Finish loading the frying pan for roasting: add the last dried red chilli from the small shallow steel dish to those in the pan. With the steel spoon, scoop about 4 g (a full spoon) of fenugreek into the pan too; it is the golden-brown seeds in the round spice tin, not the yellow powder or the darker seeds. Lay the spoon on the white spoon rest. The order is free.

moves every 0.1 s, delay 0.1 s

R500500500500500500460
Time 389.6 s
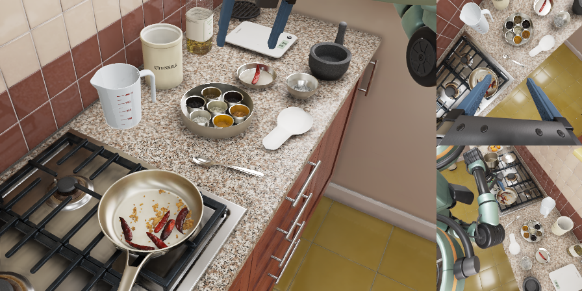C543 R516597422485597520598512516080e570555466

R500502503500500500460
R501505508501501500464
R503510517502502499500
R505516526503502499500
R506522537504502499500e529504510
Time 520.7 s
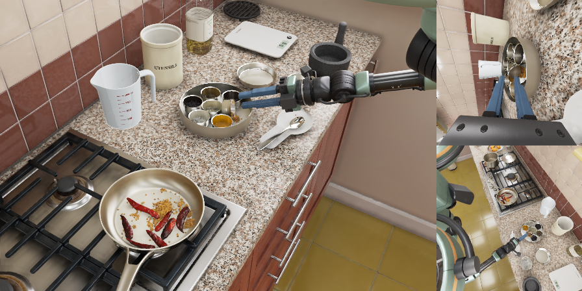C543 R521671480408534521534594492020e645620446

R499500500
R495502501500499500500
R490504503500498500500
R487505504
R486505503500499500500
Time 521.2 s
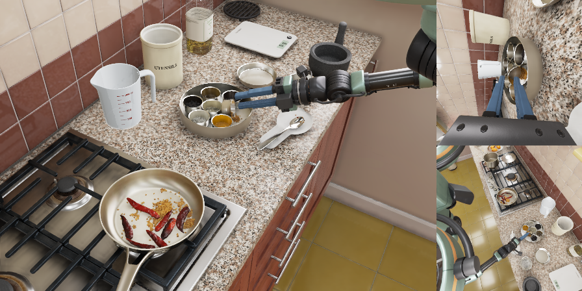C543 R518673481408534519534594493020e643620449

R487504502
R490504502
hold
hold
hold
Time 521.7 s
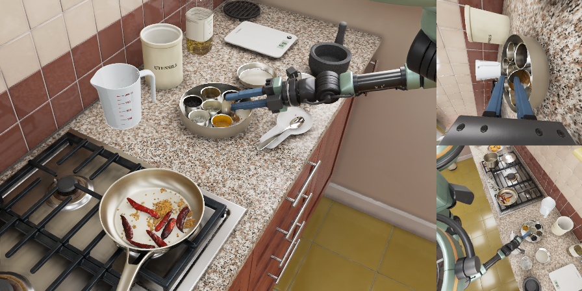C543 R513675482408534518534594493020e638623451

R500500500500500500493
hold
R500500500500500500494
hold
R500500500500500500497
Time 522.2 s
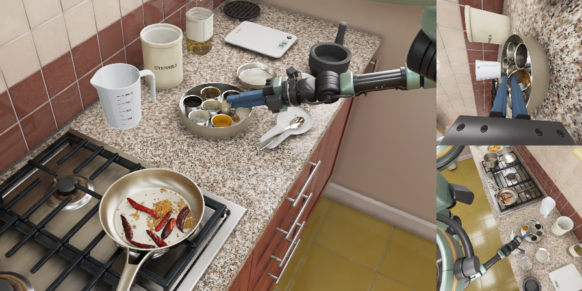C543 R513675482408534518534594493007e638623451

hold
hold
hold
R500501500500500500497
hold
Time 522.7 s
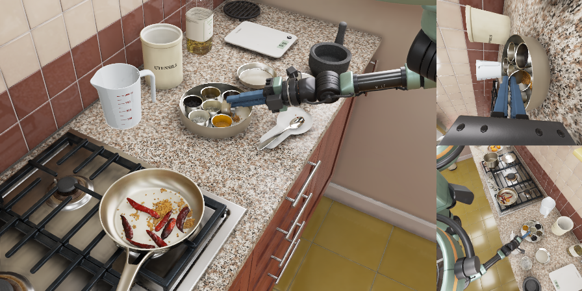C543 R513674482408534518533594493004e638623451

hold
R501500500499500497504
R502498500498500492500
R502493500498498486500e497474519
R501490499498495481500e488456532
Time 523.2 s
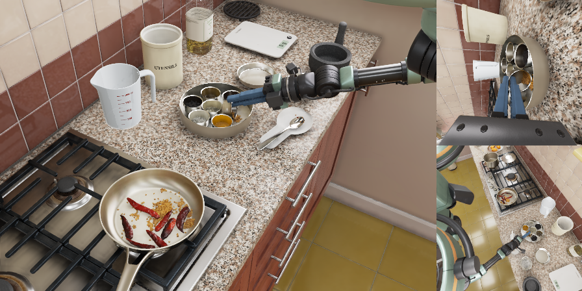C543 R513674482411542517542591492004e638621453

R498489499498490477500e473436543
R495489499499487476500e458426543
R496493498501484475500e451432533
R499498496503481475500
R503500495504479476500
